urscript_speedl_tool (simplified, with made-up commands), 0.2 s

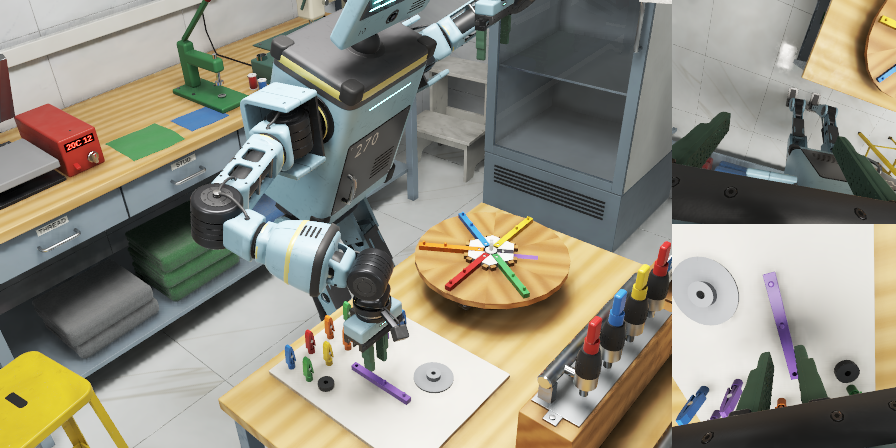R -6 962 951, -1 100 1, -70 0 -71, 24. L 332 623 1642, 0 100 0, -62 0 -79, 110. Base. Camera 1023, -5 56 83, 100 8 0

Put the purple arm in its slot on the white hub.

right: speedl(in_tool([0.006, 0.017, 0.029, 0.00, 0.00, 0.00]), a=5)
right: rq_move(200)
left: speedl(in_tool([0.000, 0.000, 0.000, 0.00, 0.00, 0.00]), a=5)
left: rq_move(0)
set_base([0.000, 0.000, 0.00])
